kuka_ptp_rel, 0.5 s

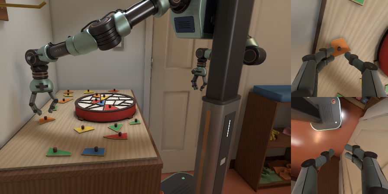R joints -46 -3 139 -2 -94 1, 181 -231 75, 0 0 -100, 100 -6 0, 25, tips 0 -22 146, 12 21 146, -12 21 146. L joints 3 58 52 62 -74 45, 346 699 61, 0 0 -100, -21 -98 0, 25, tips 0 22 146, 12 -21 147, -12 -20 147. Torso joints 854. Base. Camera -556 875 382, 73 -62 -29, -64 -77 3

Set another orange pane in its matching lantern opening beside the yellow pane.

R: GRIP(25.2)
L: PTP_REL {A1 3.11, A2 -2.91, A3 -4.78, A4 -3.08, A5 1.44, A6 -2.84}
L: GRIP(13.4)
L: SET_thumb({thumb_x 0.0, thumb_y -6.1, thumb_z 0.0})
L: SET_index({index_x 0.0, index_y 6.1, index_z 0.1})
L: SET_middle({middle_x 0.0, middle_y 5.0, middle_z -0.1})
